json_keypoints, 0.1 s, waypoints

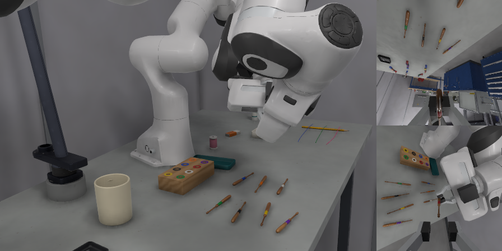R 519 185 1111, -60 55 -57, 6 75 66, 26. L 460 260 1045, 31 -58 -75, 83 56 -9, 8. Camera 883 -529 1296, -62 73 -27, 77 64 -4
{"right": {"points": [591.8, 119.2, 1179.9, 517.9, 168.3, 1096.0, 520.6, 202.6, 1126.2]}, "left": {"points": [423.0, 329.8, 1135.0, 471.9, 267.3, 1043.9, 449.0, 251.9, 1046.4]}}

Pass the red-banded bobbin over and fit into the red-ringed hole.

{"right": {"points": [581.1, 131.3, 1165.4, 507.5, 180.1, 1081.0, 510.2, 214.6, 1111.0]}, "left": {"points": [423.2, 329.9, 1135.0, 468.8, 265.5, 1044.1, 452.3, 254.3, 1045.9]}}
